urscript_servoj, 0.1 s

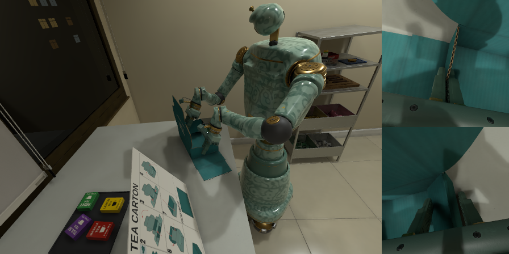R joints 36 12 -36 109 51 -115 -100, 526 -84 59, 56 14 -82, 4 -99 -14, 45. L joints 81 36 -98 113 70 -93 -64, 495 132 31, 49 2 -87, 4 -100 -1, 3. Torso joints 365. Base. Camera 673 800 631, -16 -82 -54, -95 27 -13
servoj([0.6207, 0.2090, -0.6315, 1.9092, 0.8975, -2.0047, -1.7456]) # right
rq_move(151) # right
servoj([1.4105, 0.6208, -1.7072, 1.9714, 1.2161, -1.6176, -1.1226]) # left
rq_move(249) # left
set_torso([0.365])
set_base([0.000, 0.000, 0.0000])

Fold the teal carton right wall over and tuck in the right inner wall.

servoj([0.6316, 0.2058, -0.6969, 1.8772, 0.8212, -2.0417, -1.7466]) # right
servoj([1.4036, 0.6166, -1.7123, 1.9604, 1.2111, -1.6114, -1.1290]) # left
rq_move(247) # left
set_torso([0.364])
set_base([0.000, 0.000, 0.0001])
